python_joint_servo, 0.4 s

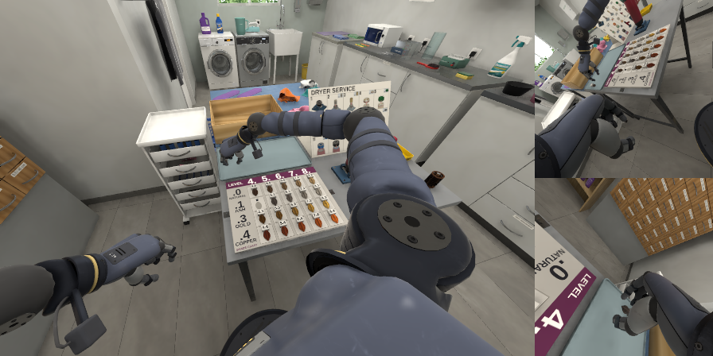R joints 83 63 -96 87 101 -38 -48, 616 -331 62, 27 -14 -95, 51 86 2, 19, tips 15 23 125, 15 71 126, 7 43 74, -10 40 66, -21 39 60. L joints 91 46 -100 132 71 -45 21, 374 28 111, 2 -4 -100, -31 95 -5, 18, tips 15 -23 124, 15 -70 125, 6 -44 75, -10 -40 66, -22 -39 59. Torso joints 660. Base. Head -43 46. Camera 109 -55 552, 51 -47 -72, -68 -73 0
right.servo_j([1.446, 1.091, -1.668, 1.513, 1.768, -0.666, -0.846])
right.gripper.move(0.019)
right.move_thumb(0.015, 0.023, 0.125)
right.move_index(0.015, 0.071, 0.126)
right.move_middle(0.007, 0.043, 0.074)
right.move_ring(-0.010, 0.040, 0.066)
right.move_little(-0.021, 0.039, 0.060)
left.servo_j([1.587, 0.795, -1.739, 2.305, 1.232, -0.785, 0.367])
left.gripper.move(0.018)
left.move_thumb(0.015, -0.023, 0.124)
left.move_index(0.015, -0.070, 0.125)
left.move_middle(0.006, -0.044, 0.075)
left.move_ring(-0.010, -0.040, 0.066)
left.move_little(-0.022, -0.039, 0.059)
torso.move(0.660)
base.move(0.000, 0.000, 0.000)
head.move(-0.753, 0.805)

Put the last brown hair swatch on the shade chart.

right.servo_j([1.406, 0.864, -1.620, 1.119, 1.861, -0.661, -1.076])
right.move_index(0.015, 0.070, 0.126)
right.move_middle(0.007, 0.044, 0.074)
left.servo_j([1.588, 0.795, -1.738, 2.307, 1.233, -0.786, 0.369])
left.move_thumb(0.015, -0.024, 0.124)
left.move_middle(0.006, -0.043, 0.074)
left.move_little(-0.021, -0.039, 0.060)
